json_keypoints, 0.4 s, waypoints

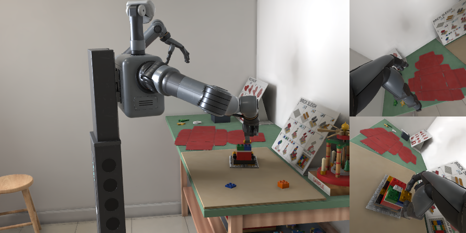R 507 -123 123, 2 3 -100, 55 84 4, 14, tips 17 24 108, 26 66 109, 6 44 68, -13 41 60. L 363 486 447, 0 0 -100, -100 0 0, 96, tips 17 13 122, 29 -106 123, 6 -107 125, -18 -107 121. Base. Camera -285 -1768 629, 26 94 -21, 96 -27 -3
{"right": {"points": [504.8, -127.2, 242.6, 497.4, -137.9, 122.0, 516.2, -109.0, 123.3], "thumb": [17.0, 23.8, 107.8], "index": [25.7, 65.6, 108.8], "middle": [5.6, 44.0, 68.4], "ring": [-13.3, 41.3, 60.4]}, "left": {"points": [363.2, 486.1, 567.2, 305.2, 486.1, 447.2, 421.2, 486.0, 447.2], "thumb": [16.9, 12.7, 121.9], "index": [29.1, -106.0, 123.5], "middle": [5.6, -107.0, 124.6], "ring": [-18.0, -107.0, 121.0]}, "base": [0.0, 0.0, 0.000]}

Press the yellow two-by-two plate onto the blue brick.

{"right": {"points": [505.7, -126.3, 241.3, 499.2, -135.6, 120.7, 516.7, -108.8, 122.0], "thumb": [17.3, 24.0, 107.2], "index": [25.7, 62.8, 107.7], "middle": [5.6, 43.9, 69.2], "ring": [-13.2, 41.4, 60.3]}, "left": {"points": [363.1, 486.0, 567.2, 305.2, 486.0, 447.2, 421.2, 485.9, 447.2]}}
